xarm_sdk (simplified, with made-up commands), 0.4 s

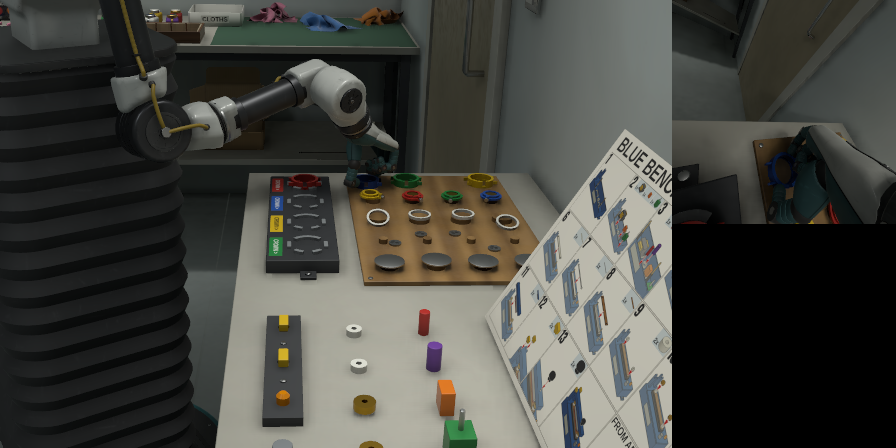R 442 -249 2, 0 0 -100, 95 31 0, 27, tips 16 18 106, 16 76 108, 6 43 74, -10 41 66, -22 39 60. Base. Camera -411 -1452 551, 50 77 -39, 84 -54 2
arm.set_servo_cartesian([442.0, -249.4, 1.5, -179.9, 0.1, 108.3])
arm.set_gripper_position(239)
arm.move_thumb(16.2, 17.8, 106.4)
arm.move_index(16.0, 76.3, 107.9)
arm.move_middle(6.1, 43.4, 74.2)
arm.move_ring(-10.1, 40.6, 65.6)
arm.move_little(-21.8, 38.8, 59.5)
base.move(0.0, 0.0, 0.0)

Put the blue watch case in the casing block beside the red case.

arm.set_servo_cartesian([442.6, -250.5, 1.2, -179.9, 0.1, 109.1])
arm.set_gripper_position(108)
arm.move_thumb(16.1, 21.0, 106.5)
arm.move_index(16.0, 72.4, 107.0)
arm.move_middle(6.1, 43.5, 71.2)
arm.move_ring(-10.1, 40.6, 62.6)
arm.move_little(-20.8, 38.8, 56.5)
base.move(0.0, -0.1, 0.0)
